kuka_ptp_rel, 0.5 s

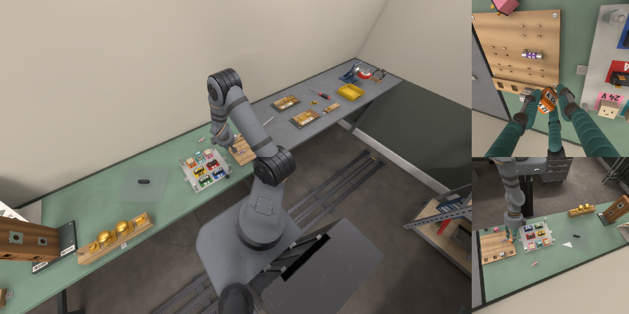R joints 51 -56 52 121 -124 25 70, 553 -191 91, 29 -31 -90, -63 65 -43, 32. Torso joints 870. Base. Camera -1 128 884, 47 -32 -82, -56 -83 0

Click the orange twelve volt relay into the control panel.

PTP_REL {A1 -3.78, A2 -8.19, A3 -1.56, A4 -0.71, A5 -4.85, A6 -2.39, A7 -3.05}
GRIP(0.4)
